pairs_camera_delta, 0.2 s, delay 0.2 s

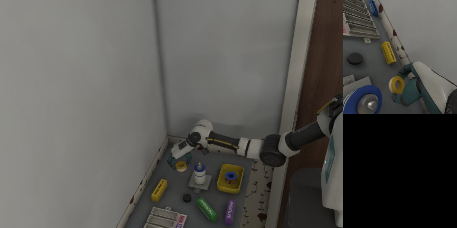R 43 236 1520, 4 73 68, -97 18 -14, 44, tips 15 16 124, 24 75 125, 6 75 125, -10 42 59, -22 41 54. Base. Camera 1932, -7 -82 -57

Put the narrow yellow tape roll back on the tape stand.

position x=+47 y=-49 z=-72 rotation rx=-0.3 ry=-3.3 rz=-2.7 grip=-15 thumb thumb_x=+3 thumb_y=+30 thumb_z=-7 index index_x=-2 index_y=-16 index_z=-3 middle middle_x=-1 middle_y=-15 middle_z=-4 ring ring_x=-1 ring_y=+1 ring_z=-2 little little_x=+1 little_y=+1 little_z=-2 | base forward=+0 left=+0 turn_left=+0.0
